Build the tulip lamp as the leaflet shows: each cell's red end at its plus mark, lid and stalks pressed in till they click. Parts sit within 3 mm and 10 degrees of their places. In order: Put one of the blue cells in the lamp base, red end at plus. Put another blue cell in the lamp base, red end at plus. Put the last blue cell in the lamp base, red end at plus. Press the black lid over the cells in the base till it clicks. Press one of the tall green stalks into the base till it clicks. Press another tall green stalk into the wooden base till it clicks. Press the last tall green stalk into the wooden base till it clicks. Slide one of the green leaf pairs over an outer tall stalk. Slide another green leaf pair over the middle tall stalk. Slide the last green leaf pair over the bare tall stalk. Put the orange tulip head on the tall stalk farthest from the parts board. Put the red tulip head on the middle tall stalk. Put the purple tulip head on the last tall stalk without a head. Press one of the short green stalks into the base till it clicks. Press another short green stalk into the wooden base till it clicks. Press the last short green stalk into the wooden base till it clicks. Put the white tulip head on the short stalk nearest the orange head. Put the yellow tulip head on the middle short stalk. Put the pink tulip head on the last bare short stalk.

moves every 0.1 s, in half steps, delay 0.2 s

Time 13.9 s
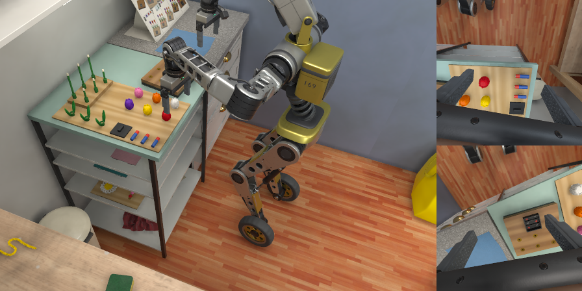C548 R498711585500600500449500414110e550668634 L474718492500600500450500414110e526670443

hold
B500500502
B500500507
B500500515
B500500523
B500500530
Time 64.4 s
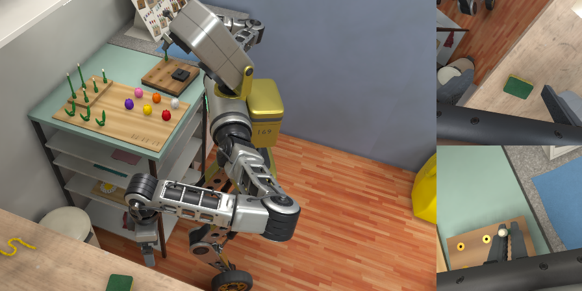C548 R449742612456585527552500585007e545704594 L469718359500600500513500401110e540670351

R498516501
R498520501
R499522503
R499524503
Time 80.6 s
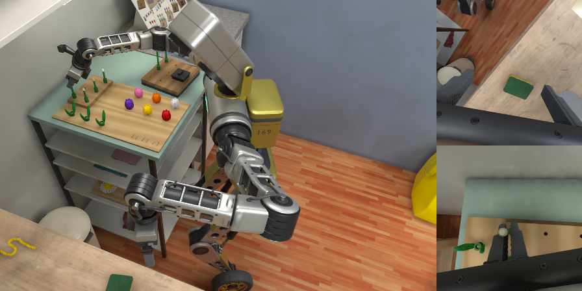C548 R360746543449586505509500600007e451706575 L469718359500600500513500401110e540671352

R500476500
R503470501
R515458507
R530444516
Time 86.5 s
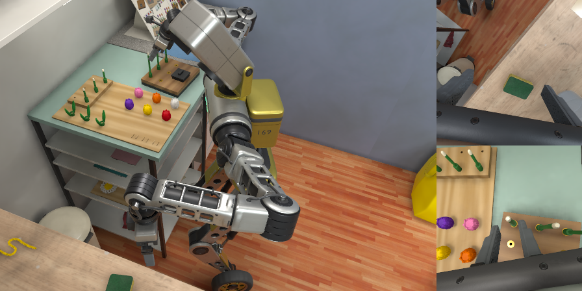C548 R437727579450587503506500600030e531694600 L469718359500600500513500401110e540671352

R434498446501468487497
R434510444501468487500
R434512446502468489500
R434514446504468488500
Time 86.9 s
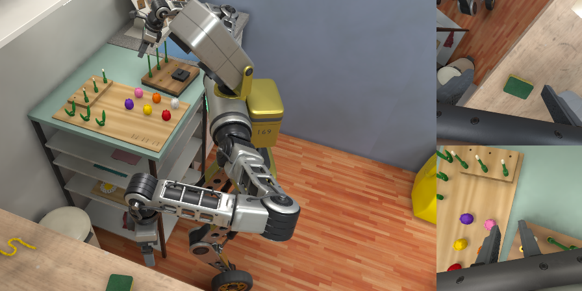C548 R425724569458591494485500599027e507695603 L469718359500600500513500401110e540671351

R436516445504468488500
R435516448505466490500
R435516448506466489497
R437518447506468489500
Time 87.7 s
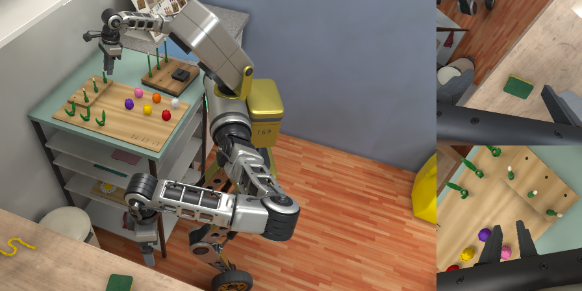C548 R394732544484598486436501577024e462701586 L469718359500600500513500401110e540671352

R434526450510468492500
R434530450510468494500
R435534452511468496500
R435536454511468496500
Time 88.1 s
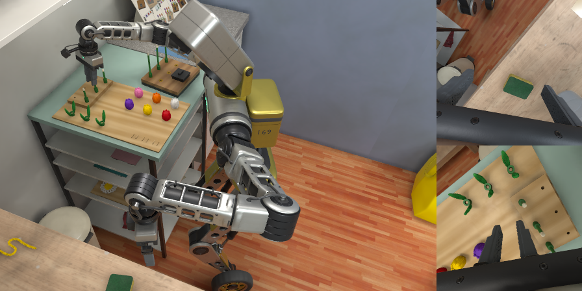C548 R382737534493599490421501561024e446701568 L469718359500600500513500401110e540671352

R436538456511470496500
R447534462509476496500
R460526473508482499500
R476514488505490502500
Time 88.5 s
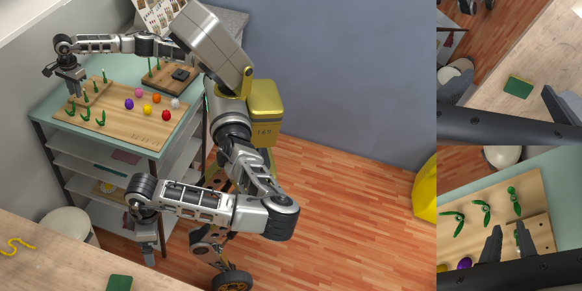C548 R367746523501600498408501539024e436699543 L469718359500600500513500401110e540671352

R490504497
hold
R499500503500500500500
hold
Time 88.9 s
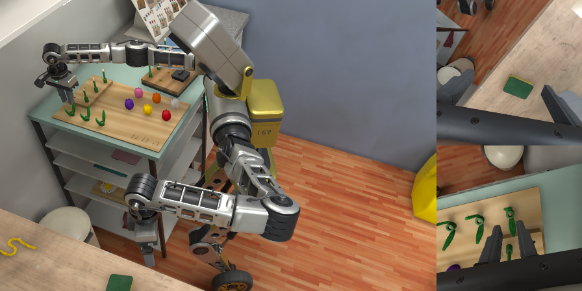C548 R364748521500600500406500535024e435698535 L469718359500600500513500401110e540671352

hold
R500520500
R498540501
R498552501
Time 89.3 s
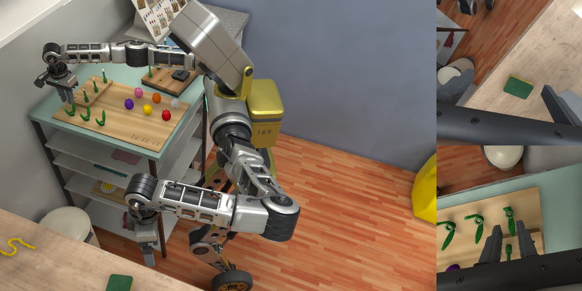C548 R364748521500600500406500535024e435699535 L469718359500600500513500401110e540671352

R499554498
R500550500
R500540500
R500522500
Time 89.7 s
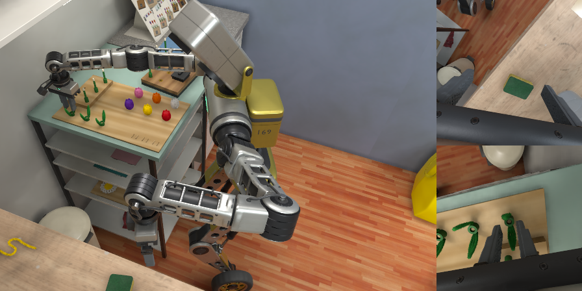C548 R364761521500600500406500535024e435704534 L469718359500600500513500401110e540671352

hold
hold
R498500501500500500490
hold
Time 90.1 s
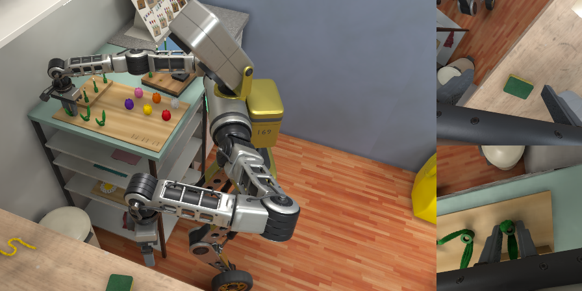C548 R364764521500600500406500535024e435706533 L469718359500600500513500401110e540671352

R499498498
hold
hold
hold
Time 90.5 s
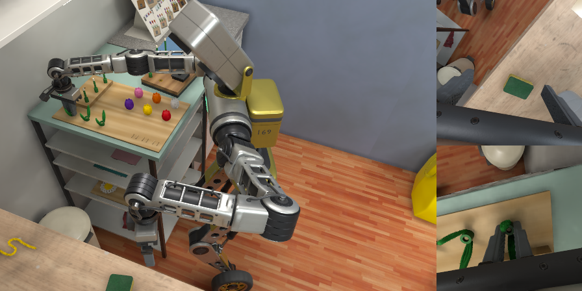C548 R364763521500600500406500535015e435705532 L469718359500600500513500401110e540671352

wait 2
R500494500
R500486500
R500478500
R501472502
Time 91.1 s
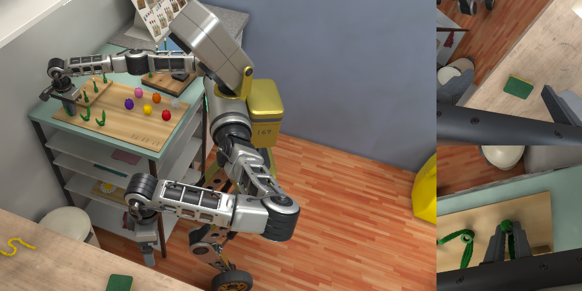C548 R364762521500600500406500534014e435705533 L469718359500600500513500401110e540671352

R510458509
R518444519
R531432535500502500500
R542426544
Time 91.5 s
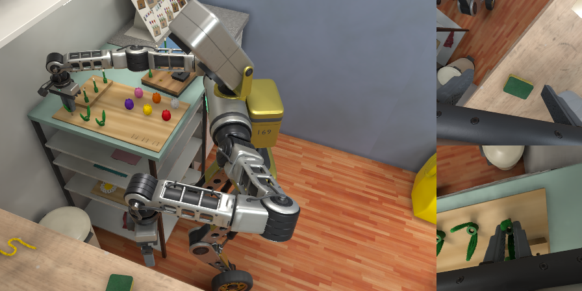C548 R365754522500600500406500534014e435701541 L469718359500600500513500401110e540671352

R550430552
R554440557499502498500
R561454564499504498500
R567468569
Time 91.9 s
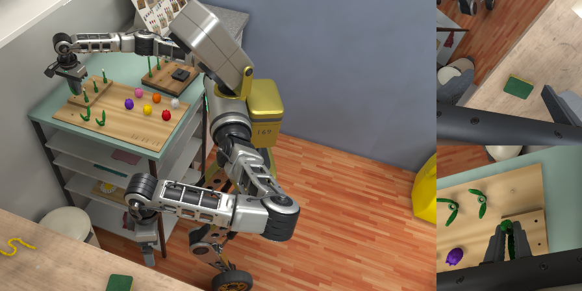C548 R374739533499600500406499535014e442697561 L469718359500600500513500401110e540671352

R568476572499502498500
R568478572499502498500
R568478572499502498500
R568480572499502498500
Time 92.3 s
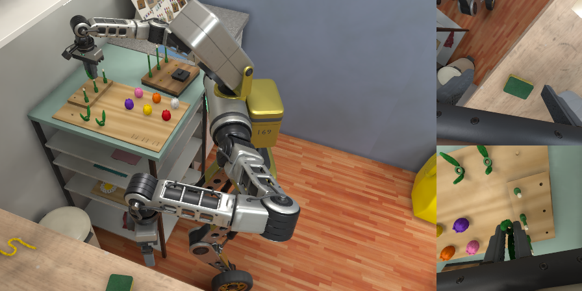C548 R391731550499600500407499538014e454697579 L469718359500600500513500401110e540671352

R569482574499502498500
R569482574499504498500
R569482574
R568484572500502500500
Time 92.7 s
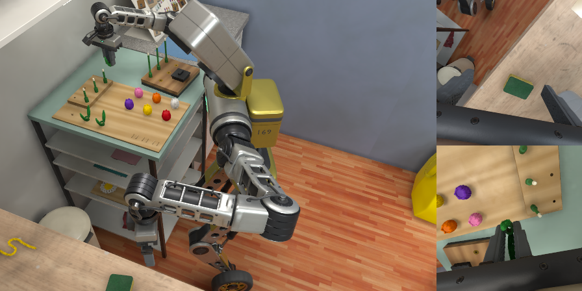C548 R406727566500600500408500540014e469697592 L469718359500600500513500401110e540671351

R568486572500502500500
R569486574
R569486574499502498500
R568488572499504498500
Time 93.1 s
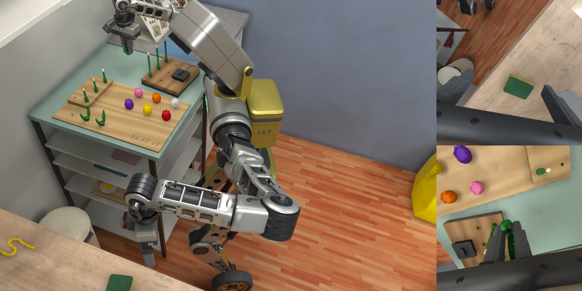C548 R420724580499600500409499541014e486697600 L469718359500600500513500401110e540671352

R568490572
R569490574502502499500
R569490574502502499500
R565492569500504500500
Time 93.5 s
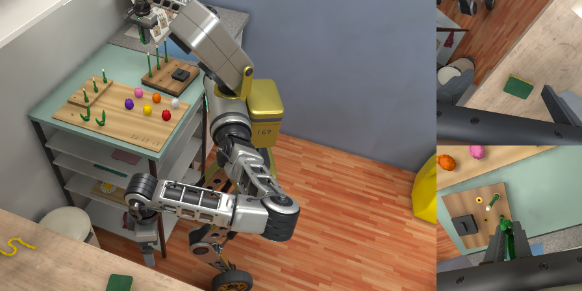C548 R435721597500600500410500543014e503697603 L469718359500600500513500401110e540671352

R553494555e549490499
R537496540e533486498
R519498521e521492498
hold
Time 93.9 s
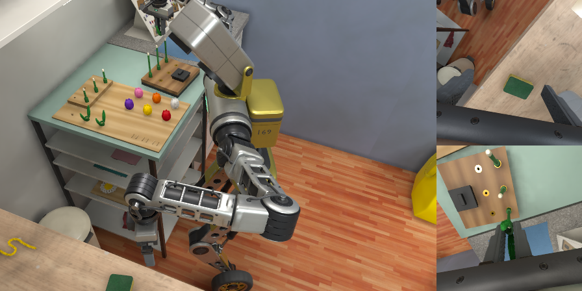C548 R449719611499600500410500544014e514695603 L469718359500600500513500401110e540671352

R500500500
hold
R500502500
R500518500
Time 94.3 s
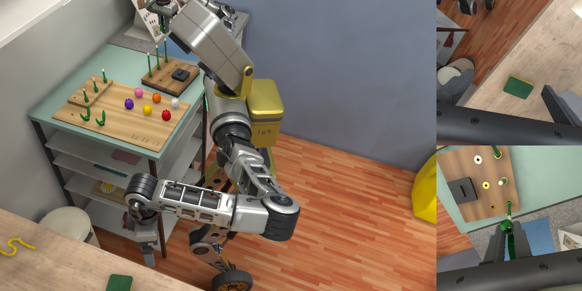C548 R450719612500600500410500544014e515695603 L469718359500600500513500401110e540671351

R500532500e518488497
R500532500e518484497
R501526502e512486498
R498524501e512490498
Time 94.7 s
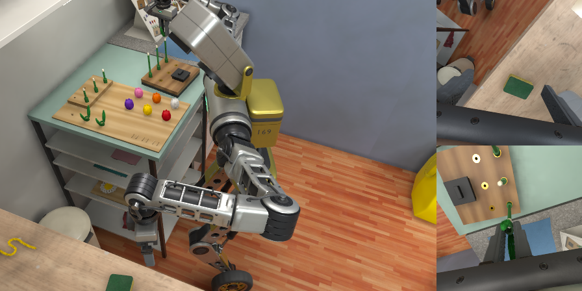C548 R450725612500600500410500544014e518693602 L469718359500600500513500401110e540670351

R498526501e506488498
R500540500e512494498
R500554500
R500560500500500500500
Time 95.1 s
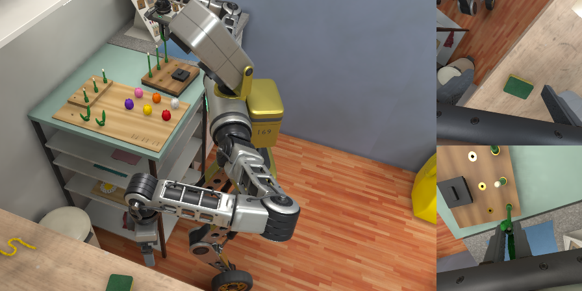C548 R450732612500600500410500544014e520691602 L469718359500600500513500401110e540671351

R501562502
R501558502
R500548500500500500512
R500528500
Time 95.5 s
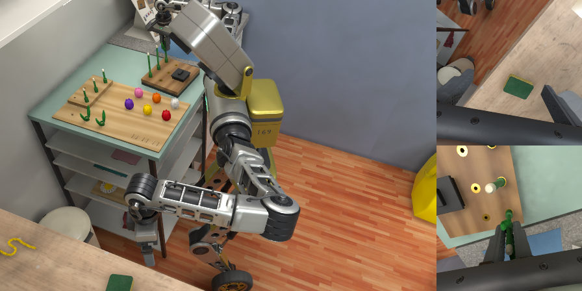C548 R450746612500600500410500544014e521690602 L469718359500600500513500401110e540671351

hold
hold
hold
R500500500
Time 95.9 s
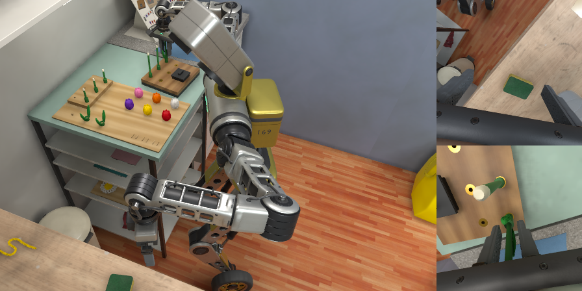C548 R450749612500600500410500544026e521690602 L469718359500600500513500401110e540671352

hold
hold
R500480500
R500458500
R500438500
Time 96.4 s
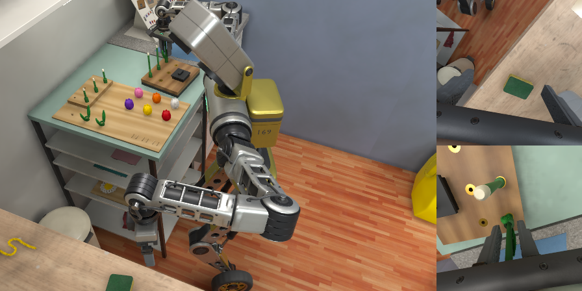C548 R450747612500600500410500544026e521690602 L469718359500600500513500401110e540671351

R500428500
R499426498e488506502
R496430495e482502503
R482444475e473488502
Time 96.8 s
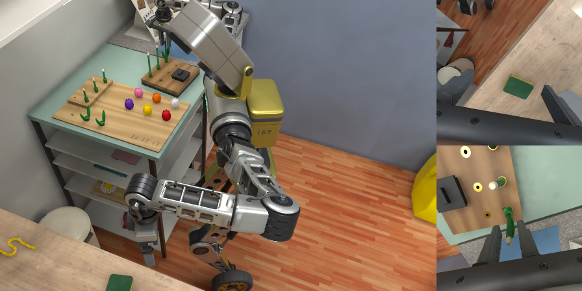C548 R450732612500600500410500544026e520690602 L469718359500600500513500401110e540671352

R463464448500498500500e460488502
R448480426
R440490416500498500500
R437496413500496500500
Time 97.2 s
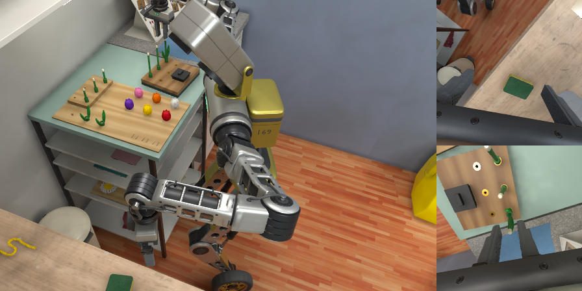C548 R444723604500600500410500544026e511690602 L469718359500600500513500401110e540671352

R437498413500498500497
R444504421500498500500
R450508431e432518483 Le500500500
R453512432498498501500e440506482
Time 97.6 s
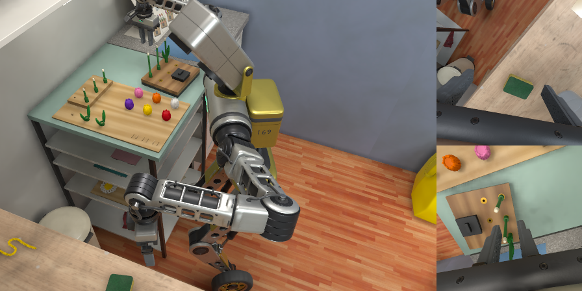C548 R429722583500600500409500542023e492699601 L469718359500600500513500401110e540671352

R445518423e431510475
R440528416500496500500e423514467
R439528414e426504464
R440530416500498500500e432492462
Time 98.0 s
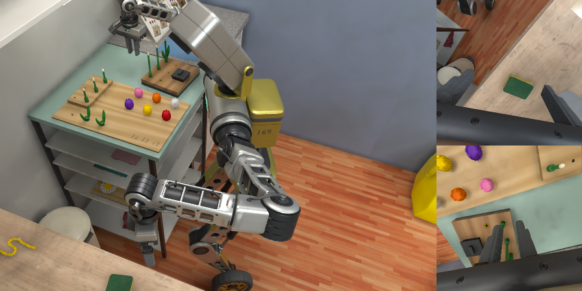C548 R419726569500600500409500541023e476701595 L469718359500600500513500401110e540671351

R440530416500496500500e434494457
R440532416e433506448
R440534416499498503500
R440536416
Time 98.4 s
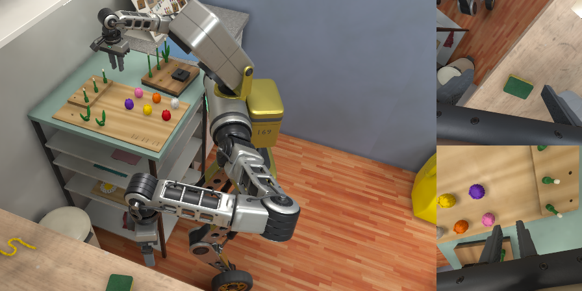C548 R405732550501600500408500538023e460701585 L469718359500600500513500401110e540671351

R441536418500498500500
R441538418500496500500
R441538418
R445534425499496503500
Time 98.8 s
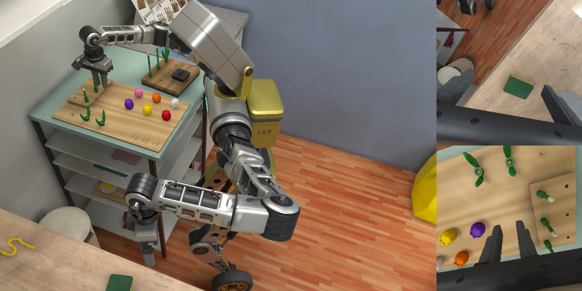C548 R392740531501600500407501537023e447703570 L469718359500600500513500401110e540671351

R458526441
R472518461
R487508483
R497502497
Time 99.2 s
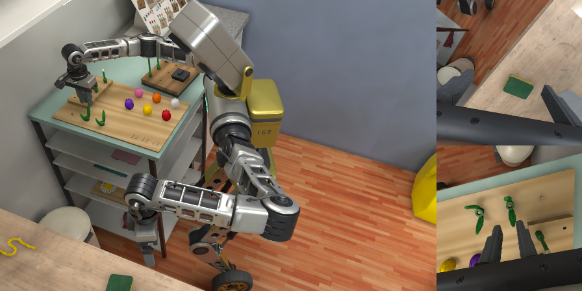C548 R381747516500600500406500535023e440704555 L469718359500600500513500401110e540671351

R499500503500500500500
hold
hold
R500518500
